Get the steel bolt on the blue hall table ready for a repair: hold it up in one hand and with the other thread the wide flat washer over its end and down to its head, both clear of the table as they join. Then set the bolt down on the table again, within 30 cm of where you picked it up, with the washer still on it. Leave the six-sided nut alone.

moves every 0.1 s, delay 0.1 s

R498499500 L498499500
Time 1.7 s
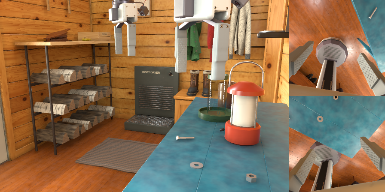C513 R527515370500600500542500409104e488423327 L486511457500600500542500409104e439430492

R498501500 L498501500
R498505500e502507504 L498506500e501507499
R499511501e502514504 L499512501e501514499
R499518501e502520504 L499518501e501520499
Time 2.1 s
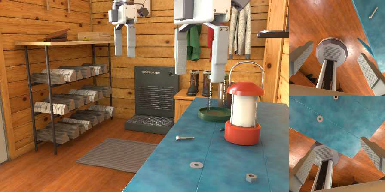C513 R526518370500600500542500409104e488426327 L486514457500600500542500409104e439433492

R499523501e502523503 L499522501e502524499
R498526500e502525503 L498526500e502526500
R498523500e502524503 L498524500e501524499
R498522500e502524503 L498523500e501524499
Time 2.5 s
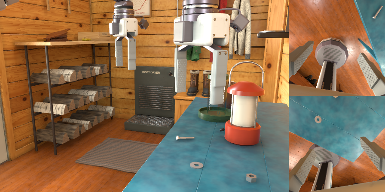C513 R526529370500600500542500409104e488435327 L486524457500600500542500409104e439443493

R499520500e502523503 L498521501e501524499
R499521501e502523503 L499521501e501523499
R499519501e501522503 L499520500e501522499
R498519501e501522503 L498520500e501522498
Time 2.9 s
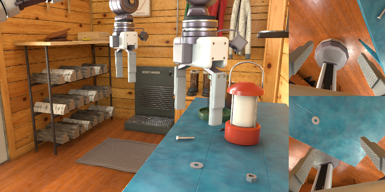C513 R526538370500600500542500409104e488445327 L486533457500600500542500409104e439452493

R499521500e501523503 L498521500e501524499
R498521500e501523503 L498521500e501524499
R499521500e502524503 L499522501e501524499
R499520501e502523503 L499521501e501522499
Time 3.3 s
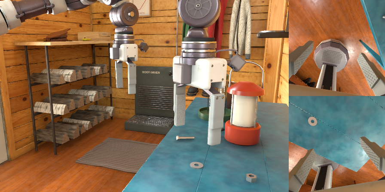C513 R526547370500600500542500409104e488454327 L486543457500600500542500409104e439461493

R499520500e502522503 L499520500e501521499
R498519500e501521503 L498519500e501521499
R498518500e501521503 L498519500e501521499
R499515501e500519503 L498515500e500519498
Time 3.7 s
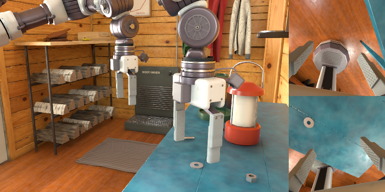C513 R526555370500600500542500409104e488463327 L486551457500600500542500409104e439470493

R499509501e500514503 L499509500e500513498
hold
hold
hold
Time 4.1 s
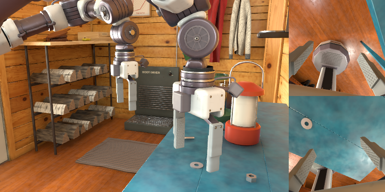C513 R526558370500600500542500409104e488466327 L486553457500600500542500409104e439472492

hold
R499500500
R499500501500500499495 L501501500500500500494
R500501505501498498500 L507503496500501499500e504498491
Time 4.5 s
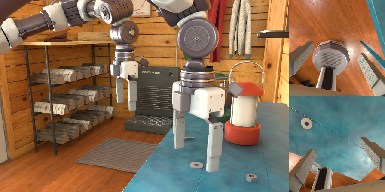C513 R526558370500600500542500409103e488466327 L486554457500600500542500409104e439473492

R502503511502495497482 L515507490500503497479e507494483
R505506518503492495500 L527511484500505496500e512494472
R507507525505490493477 L537514479500507495476e518503465
R509508529506489492500 L542516477501508494500
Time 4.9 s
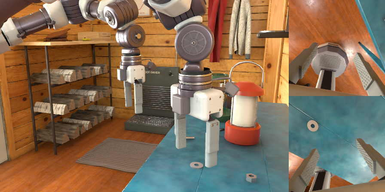C513 R529560377506600505551501414077e489467328 L497558451504600500536499407076e444471482

R509509529506488492479 L543517475501508494476
R508509529506488491500 L542516476500508494500
R507508529506489491480 L541516476500508494479
R506507525505490493500 L538514478500507494500
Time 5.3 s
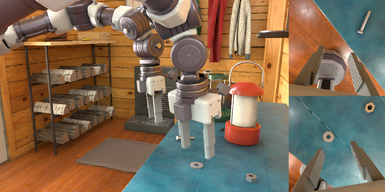C513 R533564389517597515565501424050e491470330 L514565441511599500525497403044e452479465

R505505520504492494493 L532512481500506494492
R504504514503494496500 L522509487500504496500
R502501509502496497500 L513505493500502497500
R500500504 L505502497
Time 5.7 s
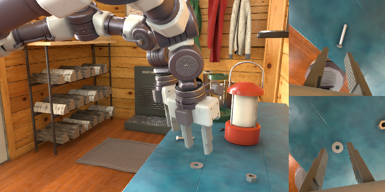C513 R535566396521595521572500430043e492472332 L525569435517599499518496402036e455485453

hold
hold
hold
hold
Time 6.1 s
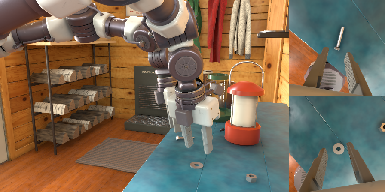C513 R535567396521595521572500430043e492472331 L526569435517599499518496402036e455486453

R498499500 L497499501
L496498501
R498498501 L496498501
hold
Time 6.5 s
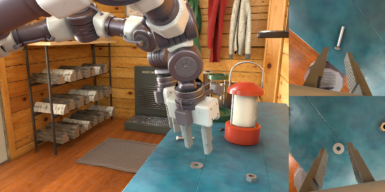C513 R535566396521595521572500430043e492472331 L525569435517599499518496402036e455485454

hold
R498501500500500500497 L498501500500500500493
R498508500 L498506499
R499517499 L498512499500500500488
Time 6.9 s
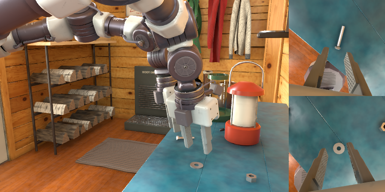C513 R534568396521595521572500430040e492473331 L525570434517599499518496402029e455486454

R500520499 L498515499
R499518500 L498516499
R498513501 L498513499
R498509501 L497510500
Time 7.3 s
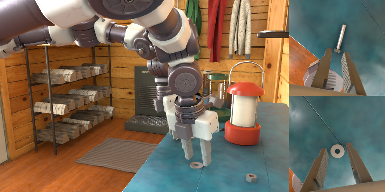C513 R535576395521596521572500430040e494477332 L525577434517599499518496402023e456490454

R499505501 L498505501
R500503500
hold
hold
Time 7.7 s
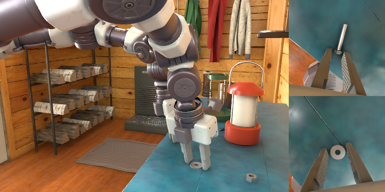C513 R535577396521595521572500430039e494478332 L525578434517599499518496402023e456491454

hold
R500502500500500500490 L498500500500500500477
R500502500500500500490
R499502500500500500490
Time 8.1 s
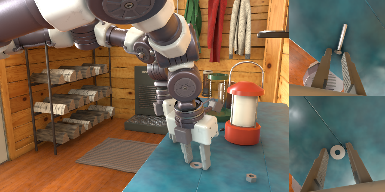C513 R535577395521595521572500430034e494478332 L525578434517599499518496402018e456491453

R499501501500500500490
R499500501500500500490
R499500501500500500490
R499500500500500500490
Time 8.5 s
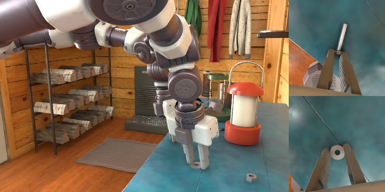C513 R535577396521595521572500430028e494478333 L525578434517599499518496402013e456491454

hold
hold
hold
R498496500 L498489501
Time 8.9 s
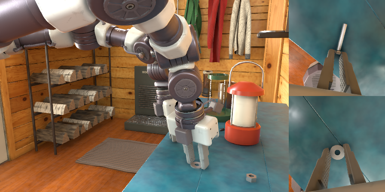C513 R535577396521595521572500431028e494478333 L525578434517599499518496402013e456491454

R498490500 L498480499500501499500
R498480500501501501500 L495476491500503493500
R496473499501500503500 L491478481500506487500
R493469497502500506500 L490480474500507483500
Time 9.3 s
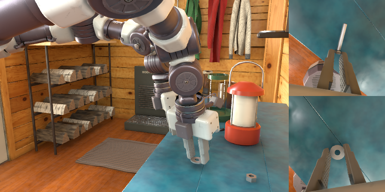C513 R534571395519596522572502430028e493474331 L524570430526597499514495401013e454484461

R490469495503500509500 L491485472499508483500
R489471493504500512500 L492490471499508483500
R489473493504499512500 L491492472499508483500
R490474494504499512500 L490492472499508482500
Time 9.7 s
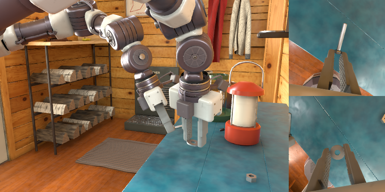C513 R530559393504596527571516431028e489470327 L521565418548587494501492400013e452481468

R489475493504500512500 L490491472499508482500
R489476493504500512500 L491491473499507482500
R489477493504499512500e500500499 L491492472500507482500
R489477494504499512500e500499501 L490492472500508482500e505516497
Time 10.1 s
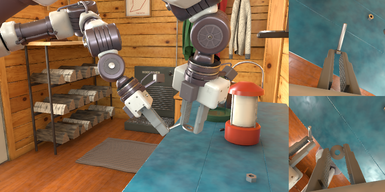C513 R526549390488594533567532433028e488468325 L517562407568572487489493401013e452482468

R489477494504499512500 L490491472500508483500e506526500
R489477494504500511500 L491490473499508482500e506530501
R489478495504500510500 L491490472499508482500e505530500
R490482494503499509500 L490491474499507483500e504528500
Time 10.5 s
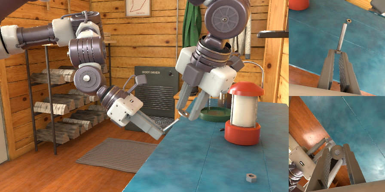C513 R522540387473588539561547436028e487466325 L514558395582553478476497403013e454492468

R493484496502499507500 L491492477500506485500e503518497
R495489498501500505500 L493494483500505489500
R496493499501500503500 L494495489500503493500
L496497495499502496500
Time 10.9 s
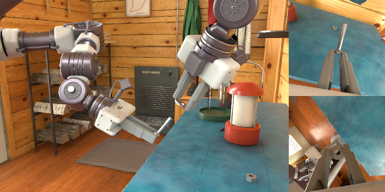C513 R521535385466585541557553437028e487464327 L511556387588539472469501405013e455497466

hold
R498499501
hold
hold
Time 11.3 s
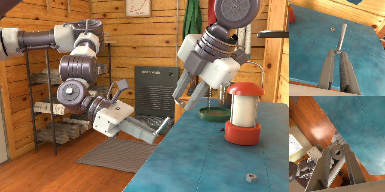C513 R521535385466585541557553438028e487464327 L511556387588538471468501405013e455496467

hold
hold
hold
L499498500
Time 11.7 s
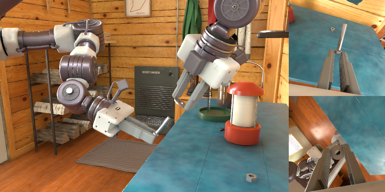C513 R521535385466585541557553438028e487464327 L511556387588538471468501405013e455496467

hold
hold
hold
R495503501
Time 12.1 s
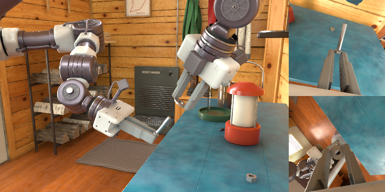C513 R521535385466585541557553438028e487464327 L511556387588538471468501405013e455496467

R491508502
R488512503
R488513503
R490511503
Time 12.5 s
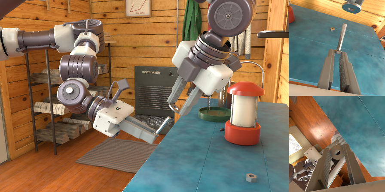C513 R517540386466585541557553437028e487467322 L511556387588538471468501405013e455496467

R492508503
hold
hold
hold
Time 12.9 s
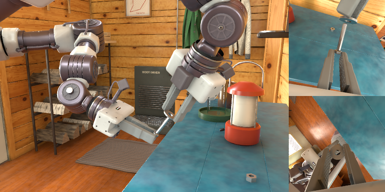C513 R515542387466585541557553437028e487469321 L511556387588538471468501405013e455496467

hold
hold
R499501501
R499502502
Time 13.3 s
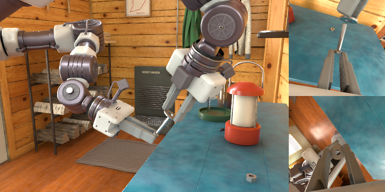C513 R515542387466585541557553437028e487469321 L511556387588538471468501405013e455496467

R498503503
R498502503
R497502502
R497502501
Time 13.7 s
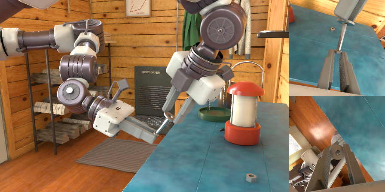C513 R515543388466585541557553438028e487470321 L511556387588538471468501405013e455496467

R496503501
R495503501
R495503501
R495503501
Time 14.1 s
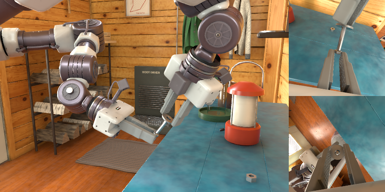C513 R514545388466585541557553437028e487471320 L511556387588538471468501405013e455496467

R496503501
R496503502
R495503502
R495504501
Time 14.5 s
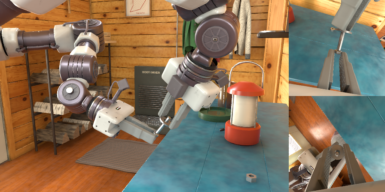C513 R513547389466585541557553438028e487472319 L511556387588538471468501405013e455496467

R496504501
R496504501
R495504502
R495504502
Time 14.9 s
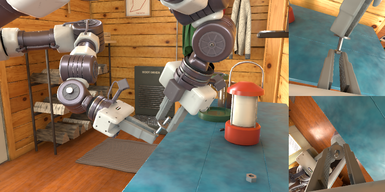C513 R511549389466585541557553437028e488473318 L511556387588538471468501405013e455496467

R495503501e500499502
R495503501e500498502
R495503501e501500502
R496504501
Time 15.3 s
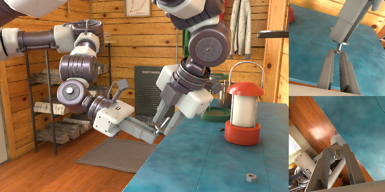C513 R510551389466585541557553437028e487473318 L511556387588538471468501405013e455496467

R496504501
R496503502
R495503502
R495503501e500499501
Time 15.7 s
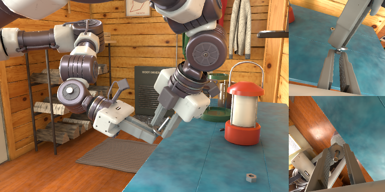C513 R509553390466585541557553437028e487474317 L511556387588538471468501405013e455496467

R497502501
hold
hold
hold
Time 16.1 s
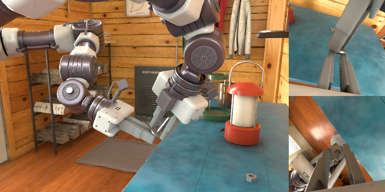C513 R508553390466585541557553437028e487473317 L511556387588538471468501405013e455496467

R499498499500500500514
R500496499
R503491498
R508485497
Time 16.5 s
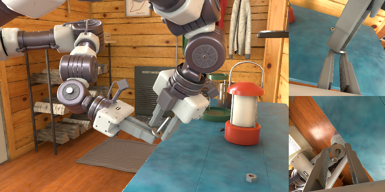C513 R509552389466584541557554438042e487472317 L511556387588538471468501405013e455496467

R516474495
R521465493 L499499502501500500500
R522463492 L501501507502500503500
R520467493 L505503514502501506500
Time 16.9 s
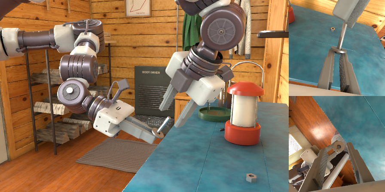C513 R517539386466584541557554438042e486465323 L511556388587540472468502405013e455496467

R515477496 L510506524504502511500
R509485498 L513508532506502515500
R503493499 L514509536507502517500e491483521
L515510538507503518500e491484519
